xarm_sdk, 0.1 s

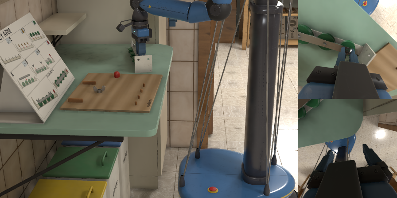R 271 -177 131, 0 0 -100, -4 -100 0, 94. L 393 121 49, 0 0 -100, -39 92 0, 17. Base. Camera 177 1997 597, 9 -93 -36, -100 -9 -2
right.set_servo_cartesian([271.0, -176.6, 130.6, -180.0, 0.2, -2.2])
right.set_gripper_position(850)
left.set_servo_cartesian([392.6, 121.5, 49.1, -180.0, 0.0, -156.9])
left.set_gripper_position(153)
base.move(0.0, 0.0, 0.0)

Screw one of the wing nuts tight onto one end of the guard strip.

right.set_servo_cartesian([271.5, -176.8, 130.5, -180.0, 0.2, -2.2])
left.set_servo_cartesian([393.7, 120.6, 47.8, -180.0, 0.0, -183.4])
left.set_gripper_position(469)
base.move(0.1, -0.1, 0.0)
